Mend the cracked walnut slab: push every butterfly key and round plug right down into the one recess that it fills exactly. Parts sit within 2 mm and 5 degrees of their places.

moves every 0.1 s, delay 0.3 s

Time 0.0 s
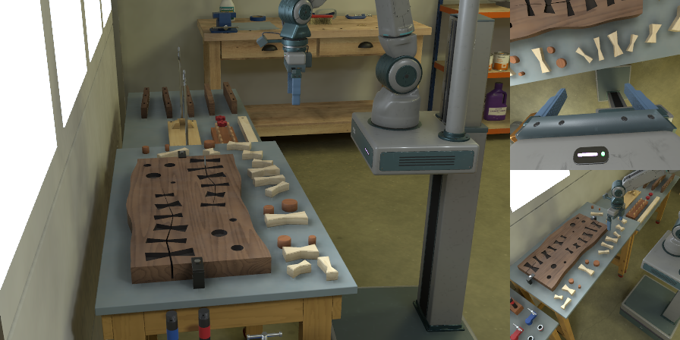C521 R522613680499600500495500600110e585514728

hold
B500500502
B500500508
B500500516
B500500525
B500500533
B500500541
R501500499 B500500548
B500500554
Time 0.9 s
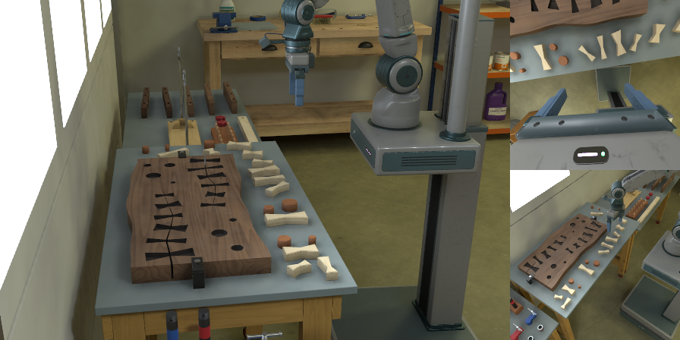C521 R525613675499600499490500599110e585514725

B500500559
B500500565
B500500570
B500500576
B500500579
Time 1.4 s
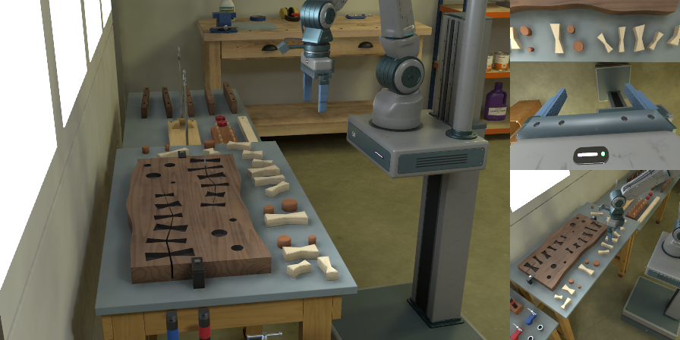C521 R539613658500600499471500596110e588514719

B500500583
B500500585
B500500587
B500500587
B500500587
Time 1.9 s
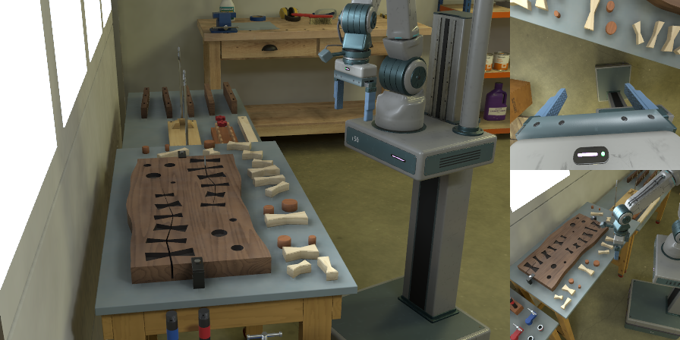C521 R564613639500600499446500584110e595514711

B500500586
B500500585
B500500583
B500500580
B500500576
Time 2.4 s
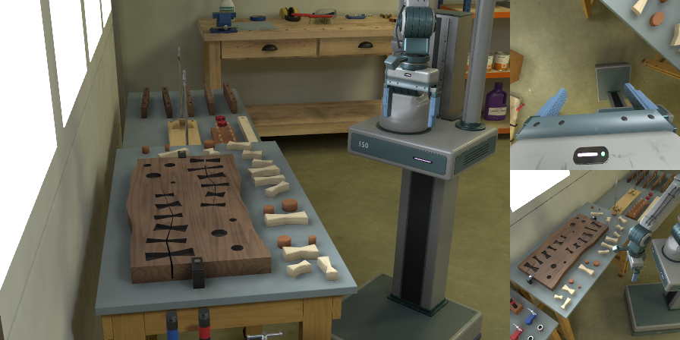C521 R596613626500600499422500563110e604514704

B500500571
B500500566
B500500560
B500500553
B500500546
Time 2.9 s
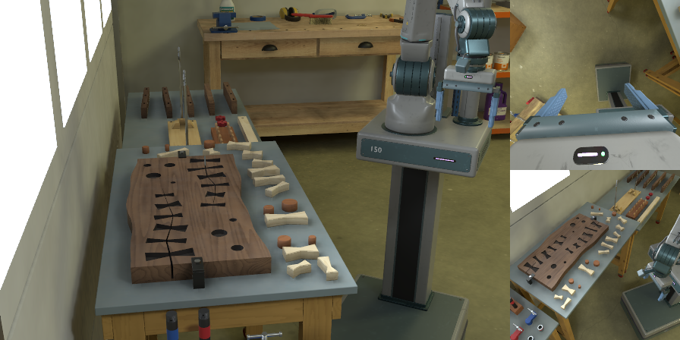C521 R628613624500600499408500539110e613514701

B500500540
B500500533
R499500500 B500500525
B500500516
B500500508
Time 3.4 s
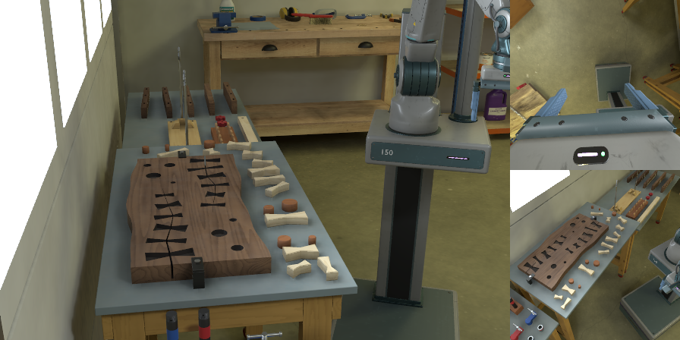C521 R647613627500600499402500522110e619514700

B501500499
B505500488
R499500499 B510500475
B515499462
B519499451
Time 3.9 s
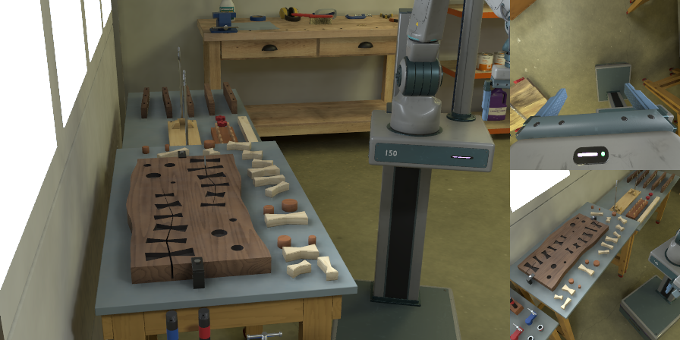C521 R651613628500600499402500518110e619514700

R499500500 B522499443
B526498436
R499500500 B529498429
B531498424
B532498421
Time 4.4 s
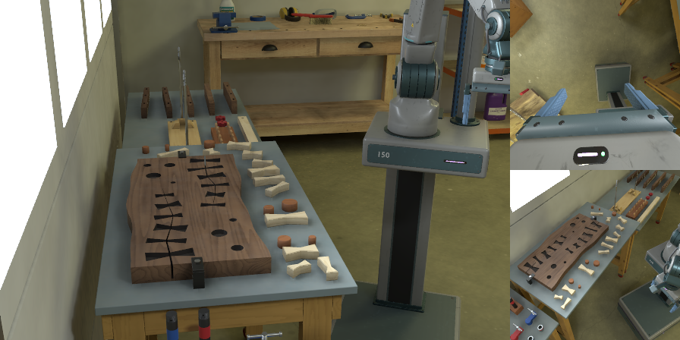C521 R631613616500600499406500534110e610514690

B533497419
R499500500 B532497419
B531497423
B530498429
B528498435
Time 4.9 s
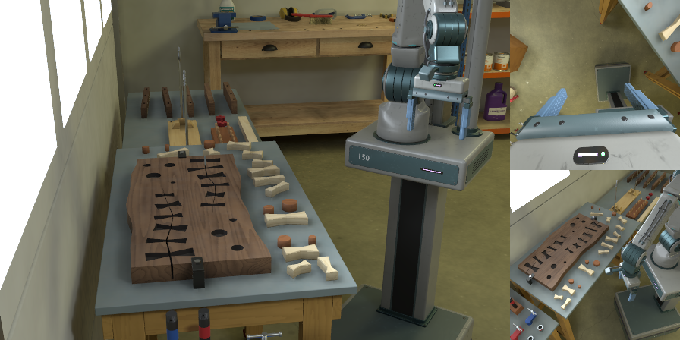C521 R591613602500600499419500559110e592514679

B524498441
B520498449
R501499501 B516499460
B512499472
B507499483
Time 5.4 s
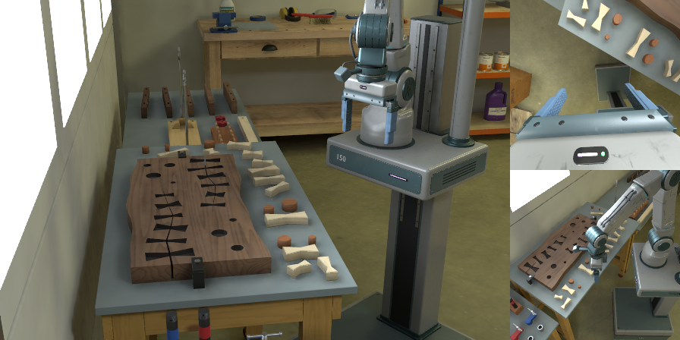C521 R554613599500600499437500577110e575514674

R502500500
hold
hold
hold
hold
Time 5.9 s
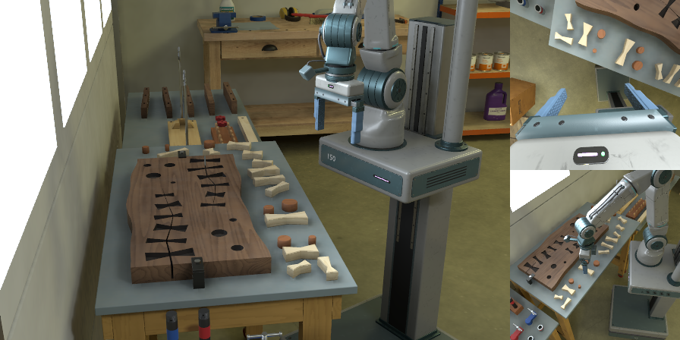C521 R543613600500600499442501582110e571514673

hold
B500500500
R499502499
R497509496499503499500
R493520492499506498500
R489532488499510497500e481509476
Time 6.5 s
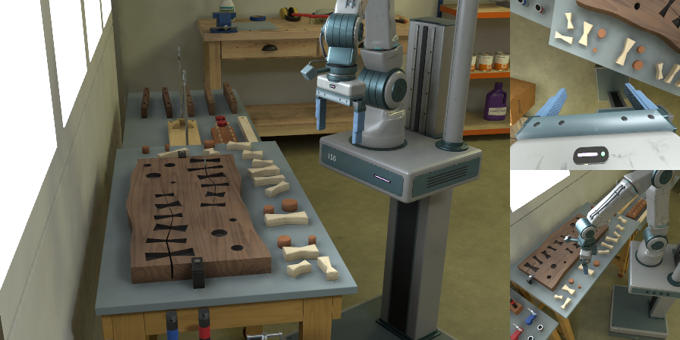C521 R543613600500600499442500582110e571514673

R487544485499513497500e479513467
R486553485500515497500e478517461
R484559488500516499500e478521457
R484561491501516501500e482524457
R485557496502515502500e487525459
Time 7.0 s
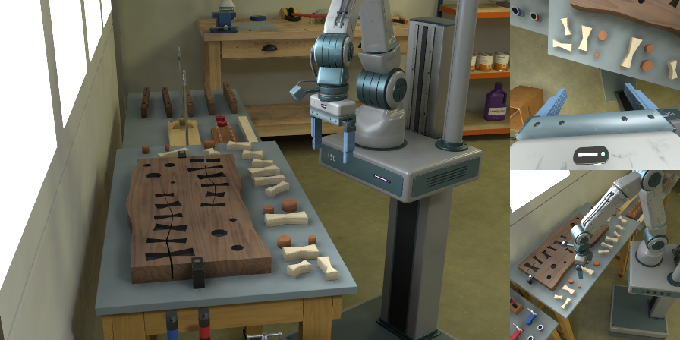C521 R539629594504600498456504590110e561520659

R487549499502512503500e492523465
R489538502501509504500e496518473
R493524503500506503500e499511483
R497510502
R499502500
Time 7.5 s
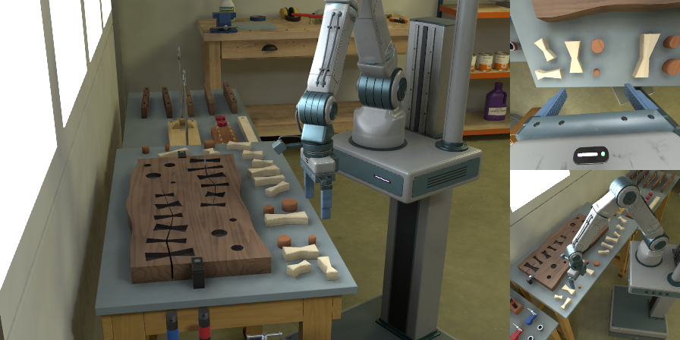C521 R531658591502600500481501598110e555532640

hold
hold
R500500500501500500460
R500500500501500500460
R500500500500500500460
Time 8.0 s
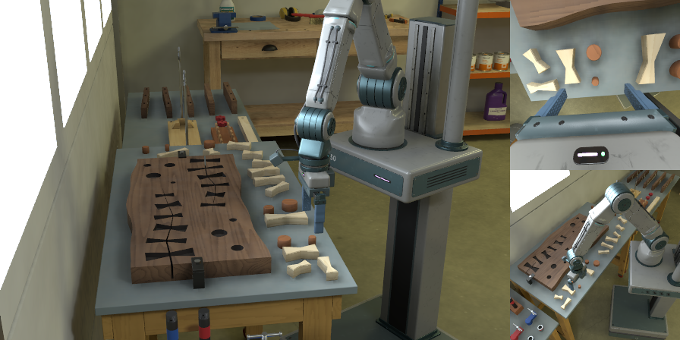C521 R530662591500600500485500599110e554533638

R500499500499500500464
hold
hold
hold
hold
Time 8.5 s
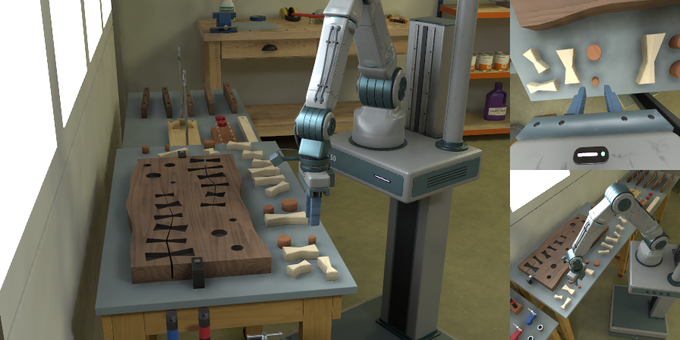C521 R530662591500600500485500599034e555533638

R500500501
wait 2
R501507500501500500500
R501514501
R501517501
R500517501
R500518501
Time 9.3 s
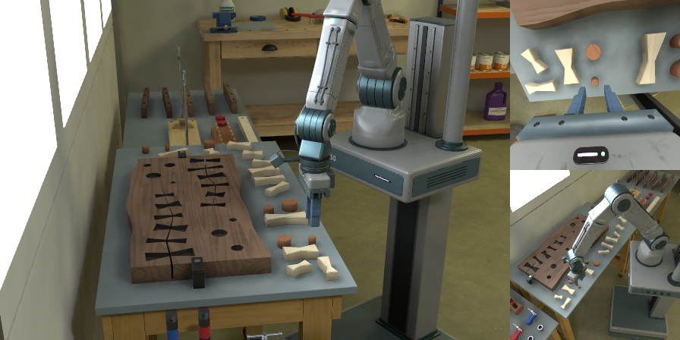C521 R530665592500600501485499599034e554535636

R500519500
R500513500
R500506500
R500502500
hold
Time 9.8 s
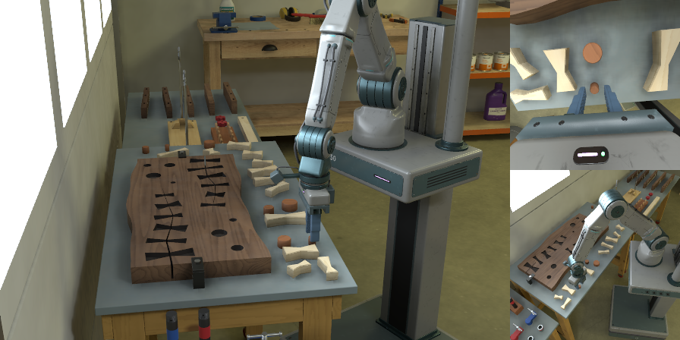C521 R530674592500600501485499599034e551540631

hold
R500499500500500500466
hold
hold
hold
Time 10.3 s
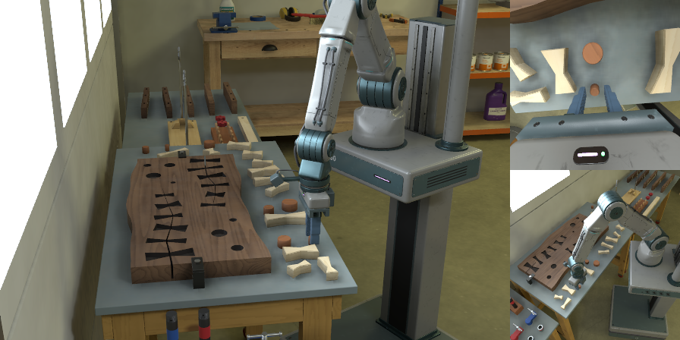C521 R530674592500600500485500599026e551540631

R500499500
R499496500
R496490501
R486480504
R476472507
R465468510
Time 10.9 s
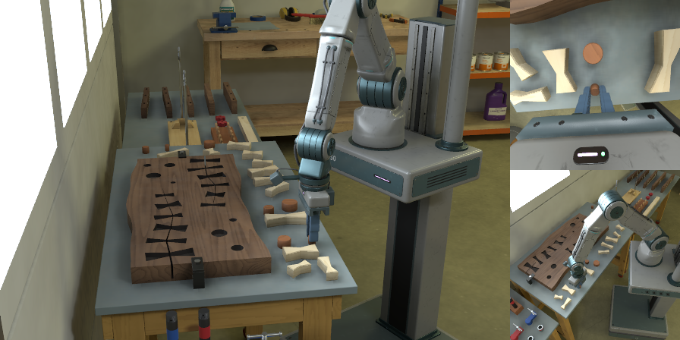C521 R529672592500600501485499599016e551539632

R459469512
R455476513
R454485513
R454495513
R454500513
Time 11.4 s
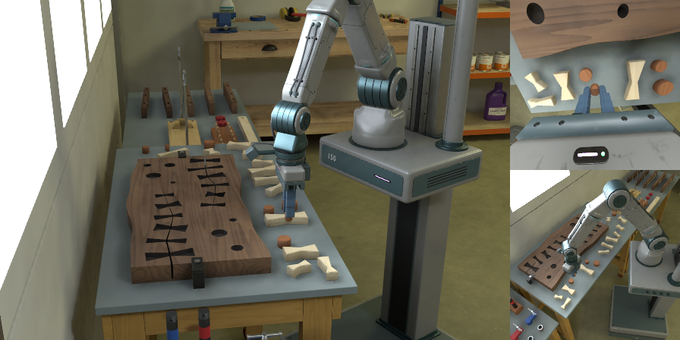C521 R511657597500600500485500599016e547533643

R456503513
R461505512
R471505508
R482504505
R492502503
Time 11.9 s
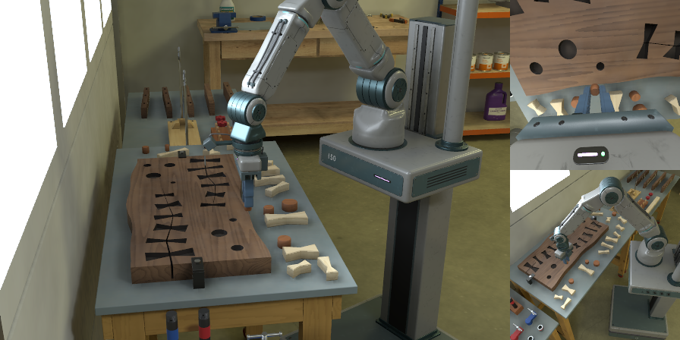C521 R488657604500600501485499599016e535538646

hold
R500500500
hold
hold
hold
hold
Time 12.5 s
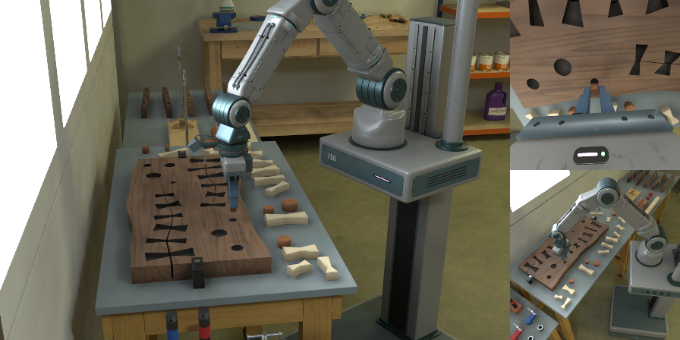C521 R483658605500600501485499599016e532540646

R500508500
R499516499
R499516499
R500510500
R500506501
R500507501
R500507500
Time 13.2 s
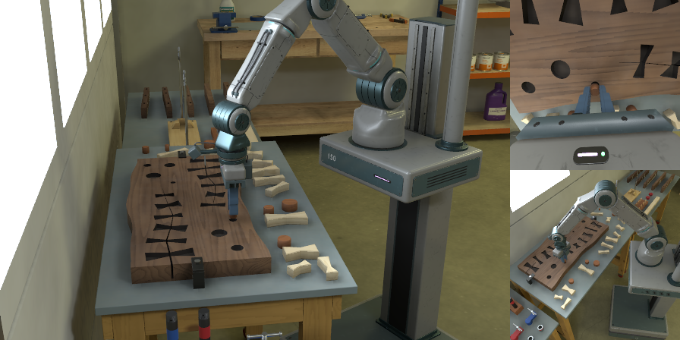C521 R483663605500600501485499599016e530543645

R500507500500500500510
R500506500
hold
hold
R501497500
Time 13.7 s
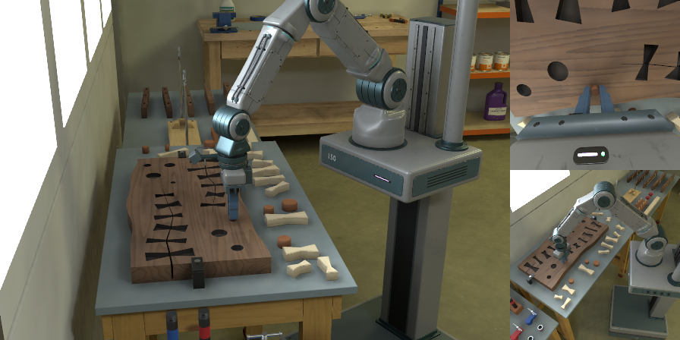C521 R483667605500600501485499599026e529544644

R500490500
R500483500
R500486500
hold
hold
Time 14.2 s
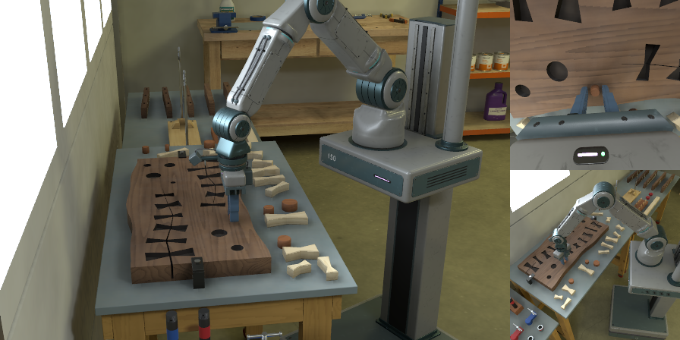C521 R483664605500600501485499599026e530542645

R500500500500500500474
hold
hold
hold
R500501500
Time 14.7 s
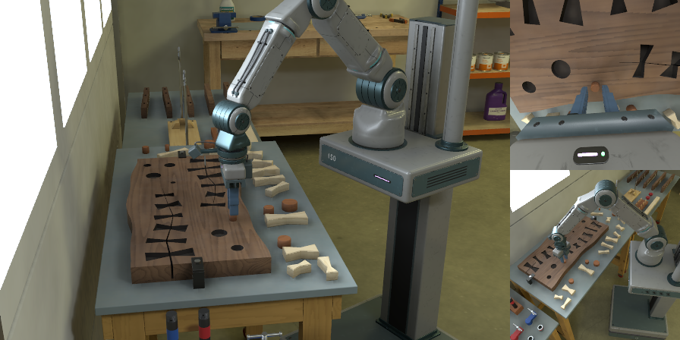C521 R483662605500600500485499599003e531542645

R500505500
R500508500
R500510500
R500510501
R500514501
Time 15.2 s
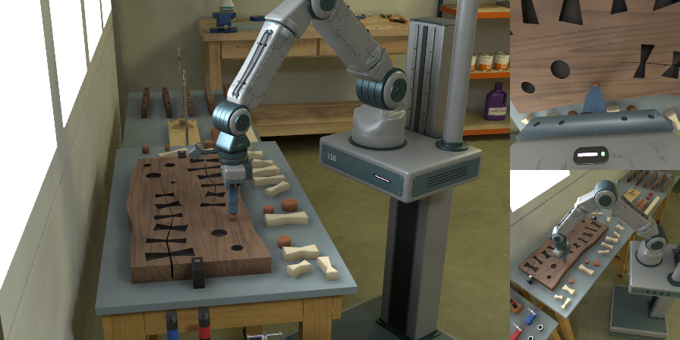C521 R483664605500600500485499599000e530543644

R500515501
R501514501
hold
hold
R500506501
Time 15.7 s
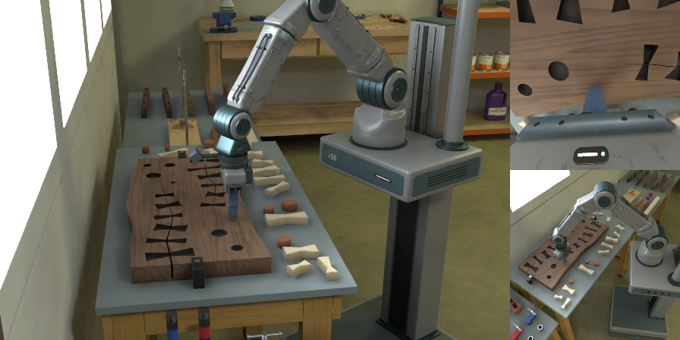C521 R483665605499600500485500599000e529544644

R500498500
R500494500
R501491500500500500510
R505491497500500500509
R511493491500500500513
R523496483
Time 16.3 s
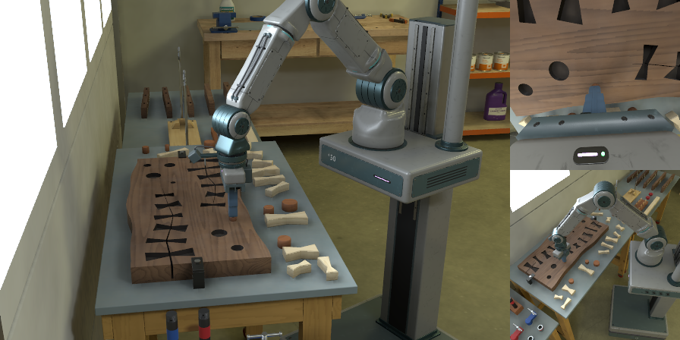C521 R483664605500600500485499599000e530543645

R533498477500499500517
R539500472
R541500470
R543501469
R543502469
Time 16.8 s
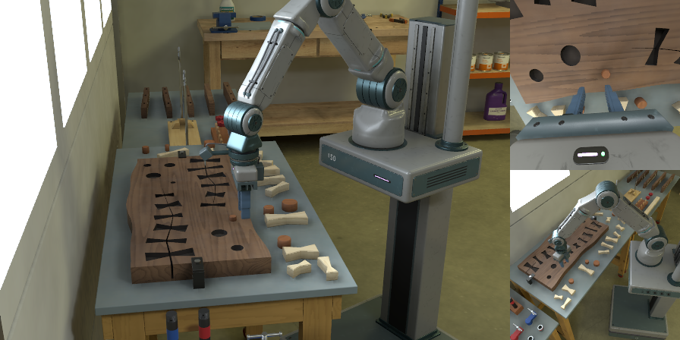C521 R494661597500600500484499599039e538540640

R541505471
R536508474500499500500
R527507480
R517506488
R508503495
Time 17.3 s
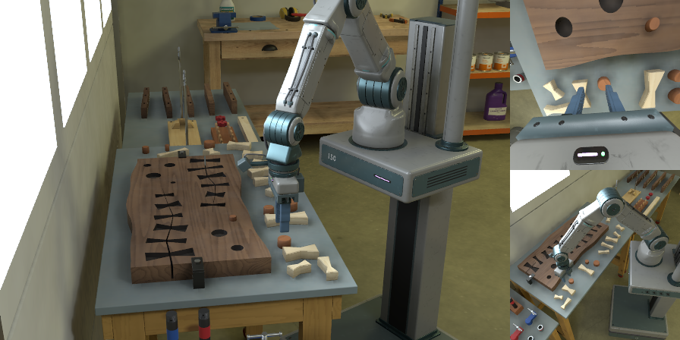C521 R516663581500600501484499599039e549541631

hold
hold
hold
hold
hold
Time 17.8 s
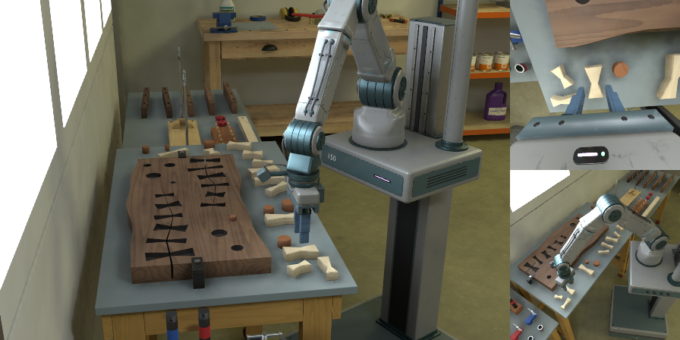C521 R522665577500600501483499599039e551542629

hold
R500510500
R500520499
R500522499499500500500
R500517500
R500510501
R500506500
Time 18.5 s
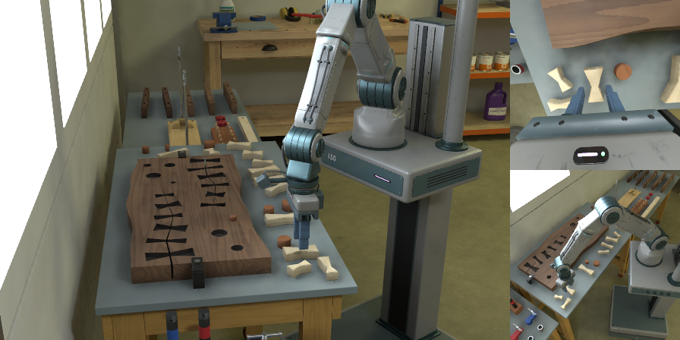C521 R522671576500600500483500599039e550545626

hold
hold
R500500501500500500461
hold
hold
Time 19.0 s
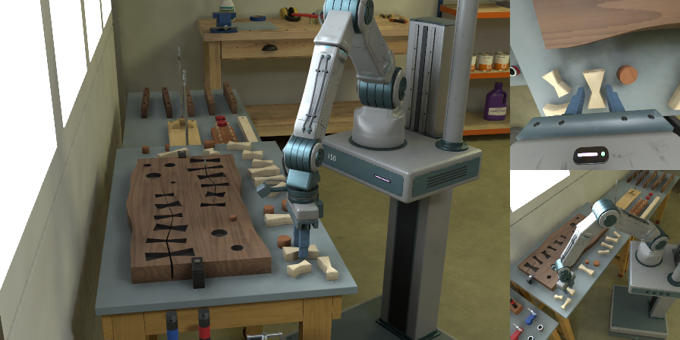C521 R522674576500600500483500599039e549547625

hold
R499499500
R498495500
R496489501500501500500
R487480503500502500500
R477472506500502500500
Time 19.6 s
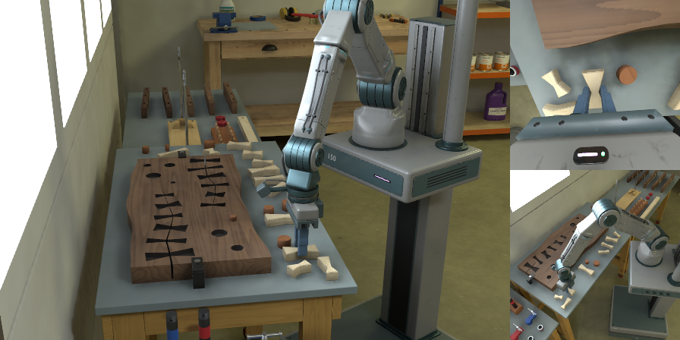C521 R522674576500600500483500599020e549547625

R465470508500503500500
R458472510500504500500
R455480511501505500500
R454489511500505500500e477505511
R454496511500505500500
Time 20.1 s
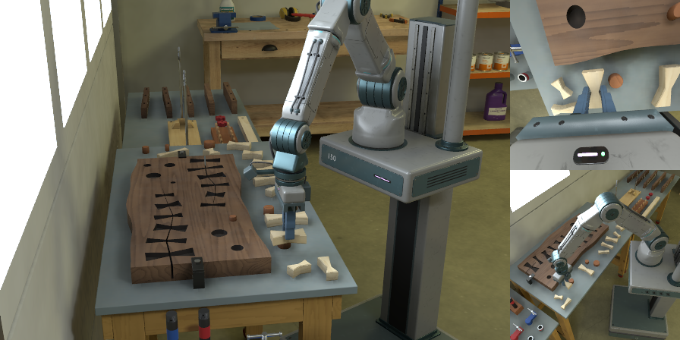C521 R511662579500600500487500599020e545542632

R454499511500504500500
R455500511500504500500
R454500510500505500500
R454500511500505500500
R454501511500504500500
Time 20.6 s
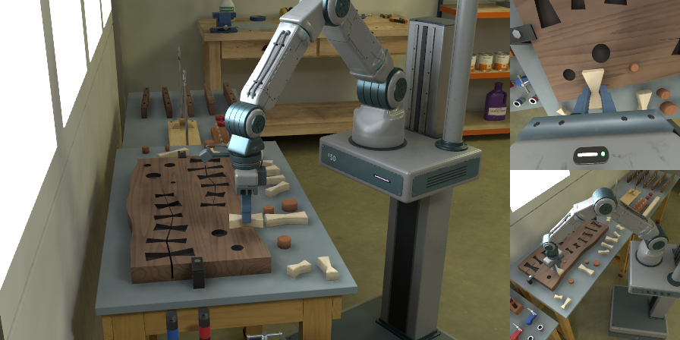C521 R487657585500600500495500600020e533547636

R454501511500504501500
R455501511500505501500
R457503510500505500500
R461505509500504500500
R471505507
